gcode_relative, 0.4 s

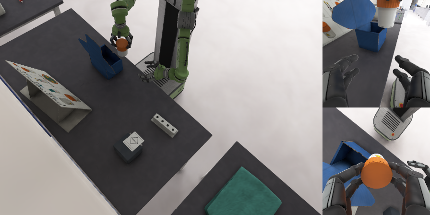R 438 33 226, 0 0 -100, -60 80 0, 52, tips 19 -33 146, 18 35 146, -18 35 146, -18 -34 146. L 411 196 99, 32 -85 -41, -93 -36 0, 85, tips 19 51 147, 18 -50 147, -18 -50 147, -18 51 147. Base. Camera 1073 816 1372, -38 -26 -89, -69 72 9

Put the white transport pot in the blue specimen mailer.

T1 G91 G1 X-0.2 Y0.1 Z0.1 A0.0 B0.0 C0.0 S36.7
T1 M100 (index) 0.0 0.0 1.0
T2 G91 G1 X-0.2 Y0.1 Z0.1 A0.0 B0.0 C0.0 S85.8
M100 (base) -5.5 -7.5 -0.8
